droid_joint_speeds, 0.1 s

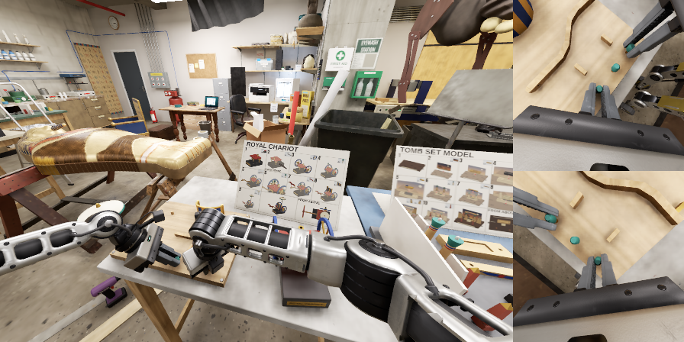R joints 66 -16 -88 69 -122 76 32, 386 207 19, 15 21 -96, 80 -60 0, 11. L joints 7 78 -28 106 -78 51 -56, 389 315 18, 24 -52 -82, -90 -43 0, 11. Torso joints 470. Base. Camera 129 18 490, 86 17 -49, 20 -98 0

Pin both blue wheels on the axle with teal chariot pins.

[0.15, 0.01, 0.12, 0.12, 0.10, 0.17, 0.03, 1.00, 0.07, 0.14, 0.08, 0.14, 0.08, 0.08, 0.14, 1.00, -0.001, 0.000, 0.000, 0.00]
